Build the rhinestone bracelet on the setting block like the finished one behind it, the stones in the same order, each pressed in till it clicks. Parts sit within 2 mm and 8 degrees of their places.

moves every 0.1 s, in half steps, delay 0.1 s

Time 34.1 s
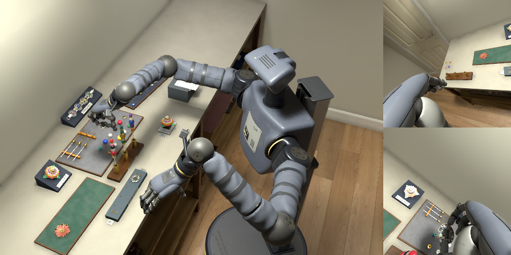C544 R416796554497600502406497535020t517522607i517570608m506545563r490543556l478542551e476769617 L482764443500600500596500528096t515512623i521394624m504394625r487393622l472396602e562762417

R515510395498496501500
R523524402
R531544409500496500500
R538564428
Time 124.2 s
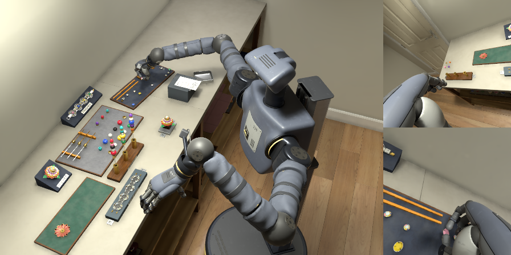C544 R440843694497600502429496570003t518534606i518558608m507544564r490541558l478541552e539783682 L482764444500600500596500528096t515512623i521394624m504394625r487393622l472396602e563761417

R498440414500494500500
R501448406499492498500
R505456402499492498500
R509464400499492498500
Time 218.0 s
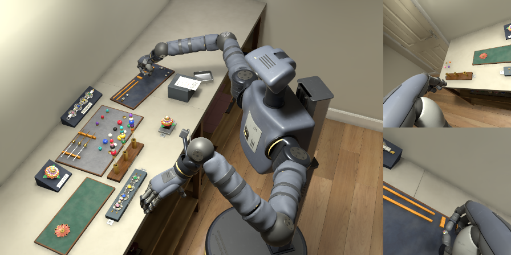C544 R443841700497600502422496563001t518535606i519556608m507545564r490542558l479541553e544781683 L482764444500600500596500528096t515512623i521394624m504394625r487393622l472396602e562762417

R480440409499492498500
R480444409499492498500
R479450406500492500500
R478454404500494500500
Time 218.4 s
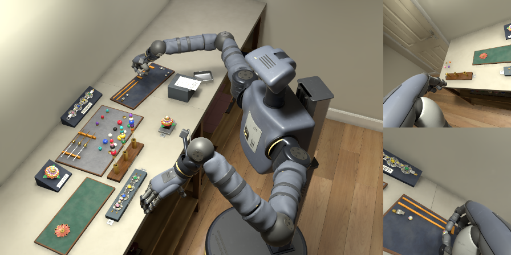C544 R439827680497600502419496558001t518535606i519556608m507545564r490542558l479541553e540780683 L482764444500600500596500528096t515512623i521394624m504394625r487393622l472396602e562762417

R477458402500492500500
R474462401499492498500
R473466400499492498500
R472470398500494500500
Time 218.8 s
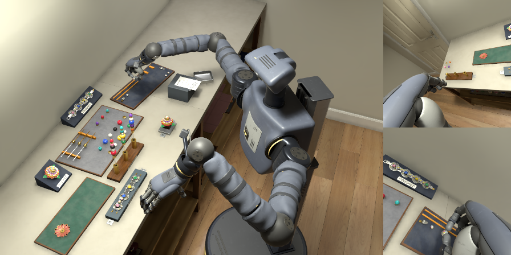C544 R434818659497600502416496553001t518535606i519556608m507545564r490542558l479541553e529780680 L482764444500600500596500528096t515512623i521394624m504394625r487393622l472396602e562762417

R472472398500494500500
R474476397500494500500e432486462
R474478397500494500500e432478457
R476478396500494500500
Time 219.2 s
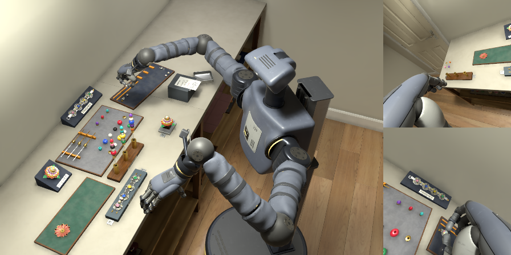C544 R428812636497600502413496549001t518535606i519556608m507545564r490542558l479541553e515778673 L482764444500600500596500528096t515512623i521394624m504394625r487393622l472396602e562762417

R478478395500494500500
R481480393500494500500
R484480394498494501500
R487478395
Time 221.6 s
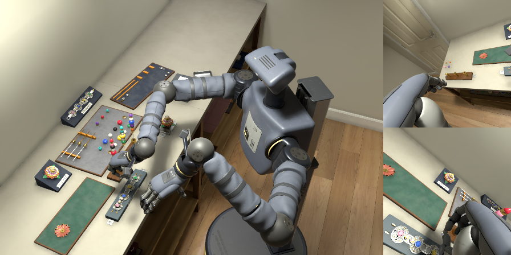C544 R435832518497600501407497537000t518535606i518556608m507544567r490541560l478541554e475781588 L482764443500600500596500528096t515512623i521394624m504394625r487393622l472396602e562763417

R510554497e502520495
R504530500
R503512501
hold
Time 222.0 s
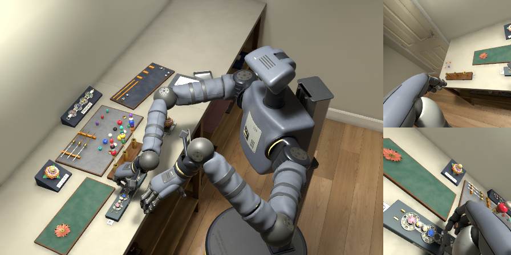C544 R437844517497600501407496537000t518535606i518556608m507544567r490541560l478541554e476787587 L482764443500600500596500528096t515512623i521394624m504394625r487393622l472396602e562763417

hold
R500508500
R500518500
R500524500
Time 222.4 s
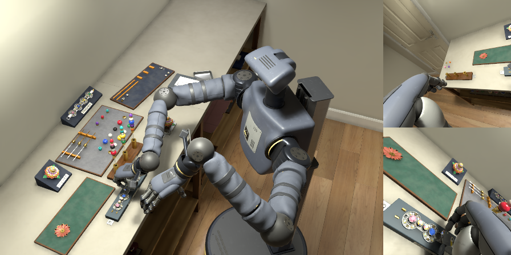C544 R437846517497600501407497537000t518535606i518556608m507544567r490541560l478541554e476787587 L482764443500600500596500528096t515512623i521394624m504394625r487393622l472396602e562763417

R500522500
R500516500
R500510500
hold
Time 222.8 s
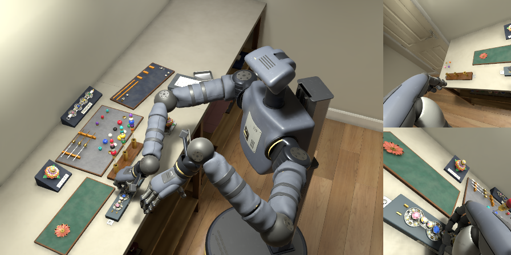C544 R437850517497600501407497537000t518535606i518556608m507544567r490541560l478541554e476790586 L482764443500600500596500528096t515512623i521394624m504394625r487393622l472396602e562763417

hold
hold
Rt500501500
Rt500501500i500499500
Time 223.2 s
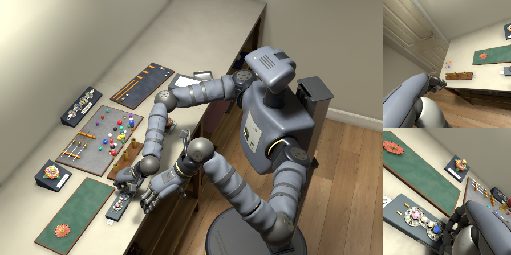C544 R437850517497600501407497537000t518535606i519556608m507544567r490541560l478541554e476790586 L482764443500600500596500528096t515512623i521394624m504394625r487393622l472396602e562763417

Rt500498500i500502500
Rt500497500i500503500
Ri499505500m500500501r500500501
Rt500499500m500500504r500500502l500499502
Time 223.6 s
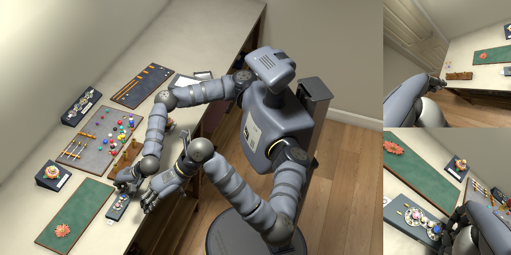C544 R437850517497600501407497537003t518532606i518558608m507544567r490541560l478541554e476790586 L482764443500600500596500528096t515512623i521394624m504394625r487393622l472396602e562763417

R501498502t500501500m500500505r500500503l501498503
R501492502m500500502r500501503
R500488500m500500502r500500502l501499502
Rm500500502r500500502l500500502
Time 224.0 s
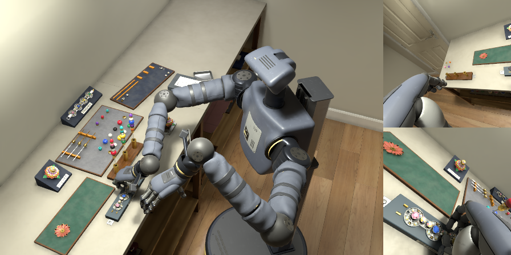C544 R437849518497600501407497537004t518533606i518561608m507543571r490542563l479539557e476790587 L482764443500600500596500528096t515512623i521394624m504394625r487393622l472396602e562763417

hold
Rm499500502r500500502
Rr500499501
Rt500504500i501494499r500499501
hold
Rt500504500i501495500
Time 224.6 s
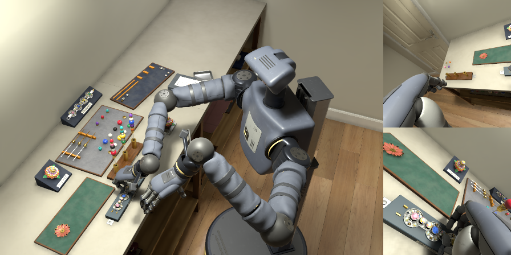C544 R437849517497600501407497537003t518534606i518560608m506543574r490540566l478539559e476790587 L482764443500600500596500528096t515512623i521394624m504394625r487393622l472396602e562763417

Ri500495500
Ri500495500
Rt500502500
Rt500503500
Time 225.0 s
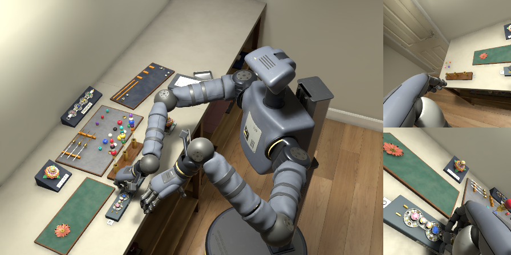C544 R437849517497600501407497537000t518538606i519554608m506543574r490540566l478539559e476790587 L482764443500600500596500528096t515512623i521394624m504394625r487393622l472396602e562763417

Rt500504500
R500502500t500504500
R503504501t500503498i501495498m500501499
R503508501t500501498i501496498m500500497r500500497l501501498
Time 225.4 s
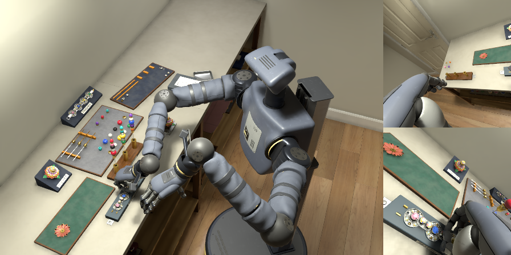C544 R437849517497600501407497537000t517541607i519553609m506543574r490540566l478539559e476790586 L482764443500600500596500528096t515512623i521394624m504394625r487393622l472396602e562763417

R500512500
R500514500m500500497r500500497l501500497
R500518500t501508496i501493496r500501498l500500498
R501518502t502513493i502488493m500500497r500501497l500500498
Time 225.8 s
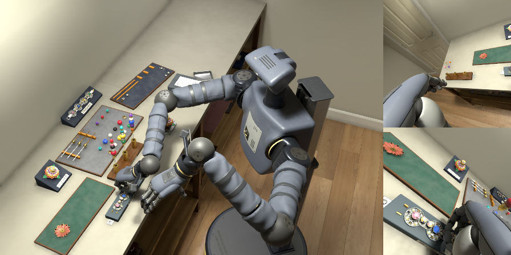C544 R437850517496600501407496537000t517540605i520551607m506543571r490540563l479540557e476791586 L482764444500600500596500528096t515512623i521394624m504394625r487393622l472396602e562763417

Rt502516491i502486491m500500497l500500498
Rt503515492i502486492m500500497r500500497l500501498
Rm501500497l500501498
Rm501500497r500501497l500501498
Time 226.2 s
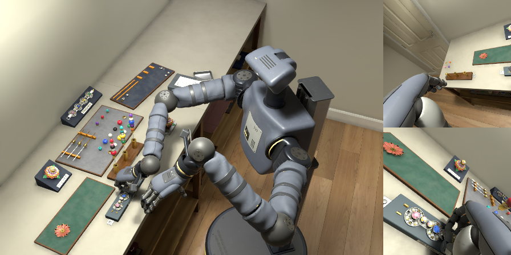C544 R437850517496600501407496537000t517541605i520550606m506543567r490541560l479540554e476791587 L482764444500600500596500528096t515512623i521394624m504394625r487393622l472396602e562763417

R501520502l500501498
R501524502m500501498
R503524501r499501499l500501499
R502524499r499501499
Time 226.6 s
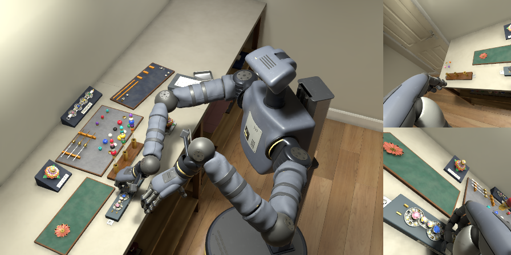C544 R437850517496600501407496537000t517541605i520550606m507544564r490542557l478541552e476791587 L483764444500600500596500528096t515512623i521394624m504394625r487393622l472396602e562763417

Rm500501499
hold
hold
R503506501t503513493i502488493m500500501
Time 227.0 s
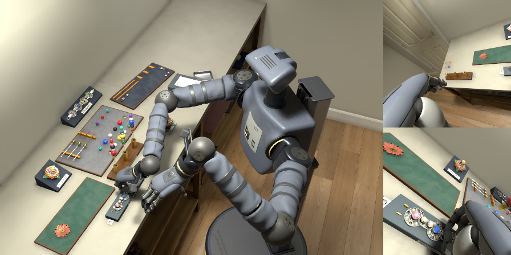C544 R437850517496600501407496537000t517541605i520550606m507545563r490543556l478542551e476791586 L483763444500600500596500528096t515512623i521394624m504394625r487393622l472396602e562763417

R503488501t502505498i501498498m500499505r500500503l501498503
R503474505t501494500i499508500m499501507r501497505l501497504
R506458513t501491501i498512501m499499509r500498505l501498507e495474518
R517444530500496500500t500491502m500499507e492462537
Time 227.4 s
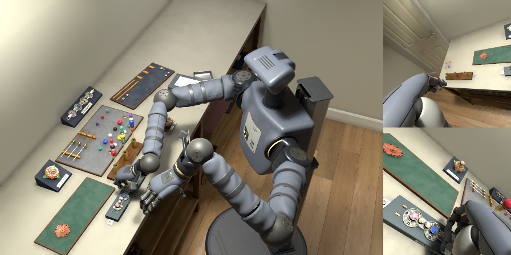C544 R438847518497600501407497537000t518538605i520555606m506545569r490541560l479539555e476790587 L482764443500600500596500528096t515512623i521394624m504394625r487393622l472396602e562763417

R525434546500492500500r500500502 Le504494500
R531430563500490500500r500500502l500500502
R533430573500488500500r500500502
R536434578500488500500r500500502
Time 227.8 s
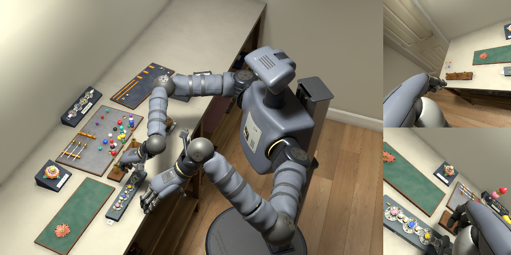C544 R444832529496600501405496531006t518531607i518562608m507544574r490540564l479539559e474781599 L482764443500600500596500528096t515512623i521394624m504394625r487393622l472396602e562762417

R535438581500488500500r500500502
R535442585501488497500
R532442589501488497500e526468599
R530446590502486499500
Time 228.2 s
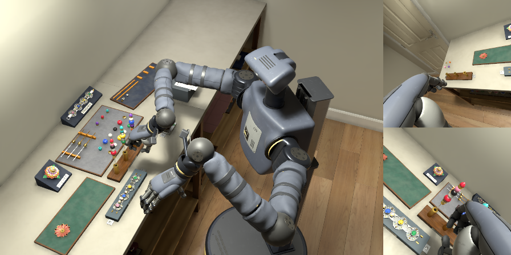C544 R451819547496600500403496522007t518531607i518562608m507544574r490540566l478539560e476775620 L482764443500600500596500528096t515512623i521394624m504394625r487393622l472396602e562762417

R528450593502486499500
R524456595501488497500
R519460598499488498500
R513464600500488500500
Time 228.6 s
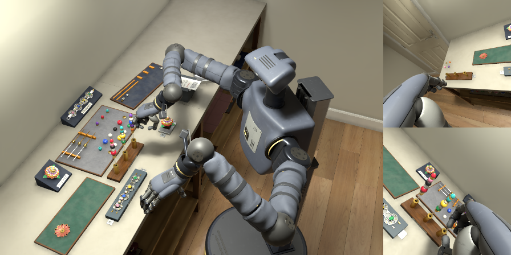C544 R457808568496600500401496513007t518531607i518562608m507544574r490540566l478539560e485771642 L482764443500600500596500528096t515512623i521394624m504394625r487393622l472396602e562762417

R511470604500490500500
R507478606502490499500
R505484606502490499500
R501492606500490500500
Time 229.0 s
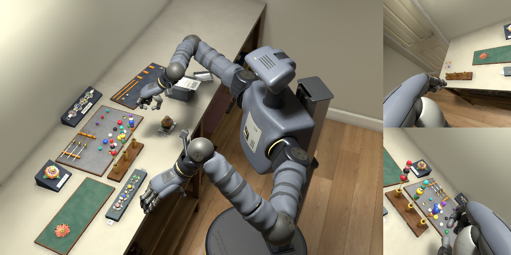C544 R459802591496600500400496504007t518531607i518562608m507544574r490540566l478539560e503773664 L482764444500600500596500528096t515512623i521394624m504394625r487393622l472396602e562762417

R499498607500492500500
R500504609500492500500
R500508609500492500500
R501514606500492500500
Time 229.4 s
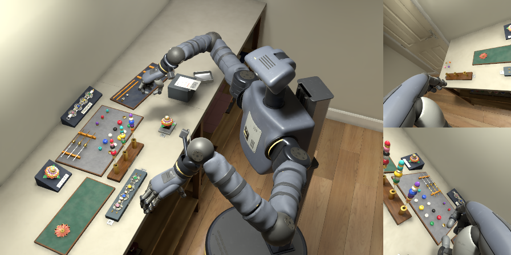C544 R459802614496600499400496498007t518531607i518562608m507544574r490540566l478539560e526778678 L482764444500600500596500528096t515512623i521394624m504394625r487393622l472396602e562762417

R500516605500494500500e588522521 Le502500499
R501520606502494499500
R503524606502494499500
R504528605500496500500
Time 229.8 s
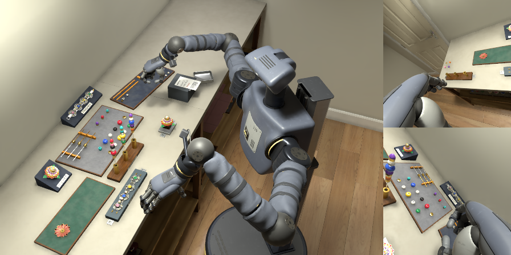C544 R459806638497600499400497493007t518531607i518562608m507544574r490540566l478539560e546783684 L482764444500600500596500528096t515512623i521394624m504394625r487393622l472396602e562762417

R503530603501496502500
R505532602501496502500e548514499
R507536601500496500500e541518498
R509538600500496500500
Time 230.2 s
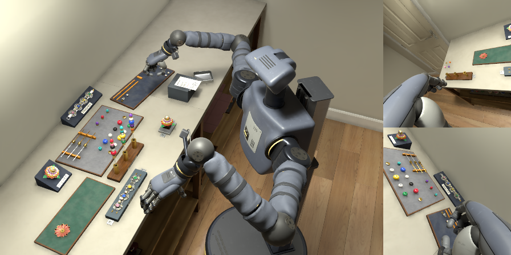C544 R460813660496600499401496490007t518531607i518562608m507544574r490540566l478539560e559785684 L482764443500600500596500528096t515512623i521394624m504394625r487393622l472396602e562762417

R511542599
R512544597502498499500
R512546597
R513550596503498501500e508512498
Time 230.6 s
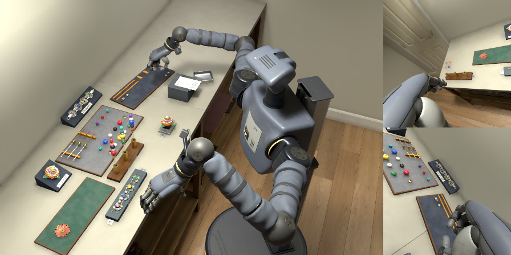C544 R462822682497600499401497487007t518531607i518562608m507544574r490540566l478539560e565787684 L482764444500600500596500528096t515512623i521394624m504394625r487393622l472396602e562762417

R516554592e504516498
R516556588500498500500e493518499
R517560585500498500500
R516562574
